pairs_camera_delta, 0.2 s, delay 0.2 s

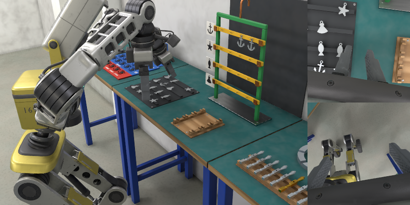R -23 -46 979, 5 88 46, 4 46 -89, 110. L 78 -130 1541, 43 70 58, 41 42 -81, 27. Base. Camera 1530, -5 -89 -46

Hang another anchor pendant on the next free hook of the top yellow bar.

R: position x=+0 y=+0 z=+0 rotation rx=-0.1 ry=+0.0 rz=+0.0 | L: position x=-69 y=+34 z=+70 rotation rx=-7.1 ry=-5.3 rz=+15.3 grip=+3 | base forward=+0 left=+0 turn_left=+0.0
